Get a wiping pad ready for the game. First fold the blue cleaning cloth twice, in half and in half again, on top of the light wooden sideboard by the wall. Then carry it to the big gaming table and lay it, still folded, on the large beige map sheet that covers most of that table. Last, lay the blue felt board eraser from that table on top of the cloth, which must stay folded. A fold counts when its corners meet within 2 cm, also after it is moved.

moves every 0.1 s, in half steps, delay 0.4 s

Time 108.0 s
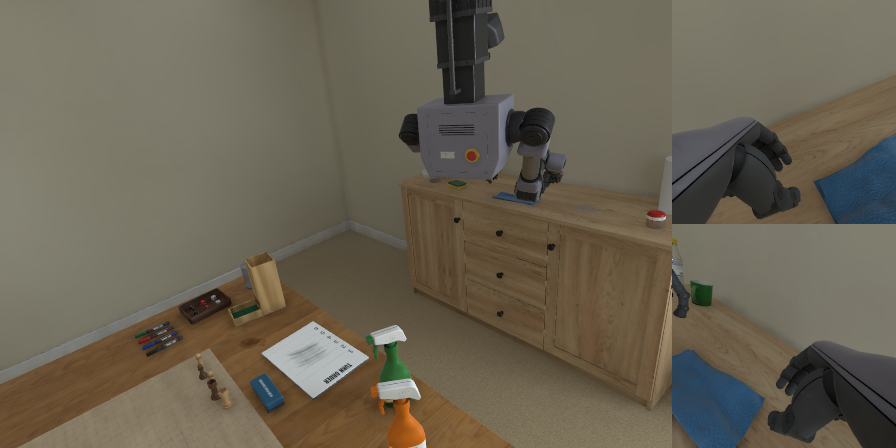C523 R725696746482594528560488579030t515524624i522569625m505569626r489540566l473538560e667659652 L679696799529595488426514434030t515476625i522431625m505431625r489460566l473463559e605644721

hold
hold
hold
hold
L500502500
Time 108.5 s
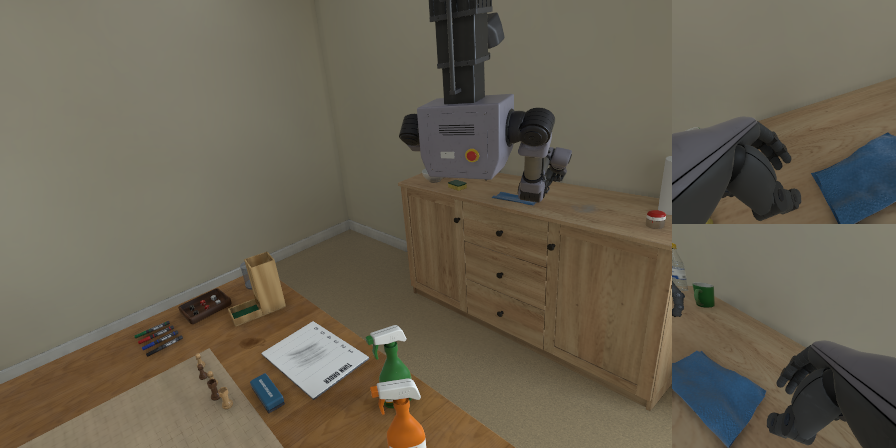C523 R725693742474593525560496580034t515523624i523571625m505571626r489540566l473538560e669660651 L675693799526594476425504434034t515477624i523429625m505429625r489460566l473463559e604640726

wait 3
B503497504
B512488514
B523477527
B530469535
R506496502 L506498502 B531467537
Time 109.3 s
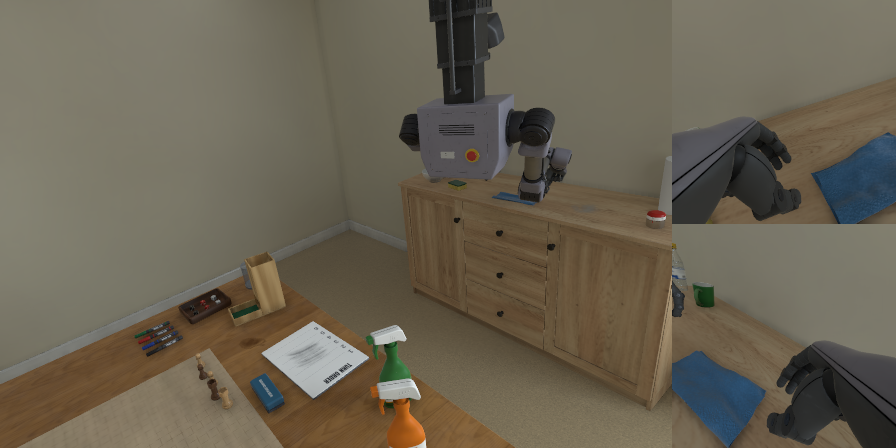C523 R725693742474593525560496580034t515523624i523571625m505571626r489540566l473538560e669660651 L675693799526594477425505434034t515477624i523429625m505429625r489460566l473463559e604640726

B526473530
B516484519
hold
hold
hold
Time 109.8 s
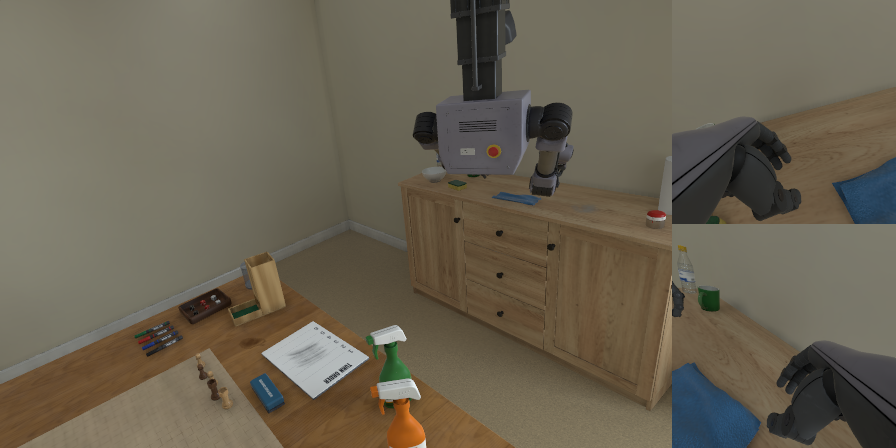C523 R731693758472594522552495586034t515523624i523571625m505571626r489540566l473538560e684660660 L675693810529594480433505426034t515477624i523429625m505428625r489460566l473463559e611640728

hold
hold
hold
hold
R503502506500502504500 L513512483504502502500
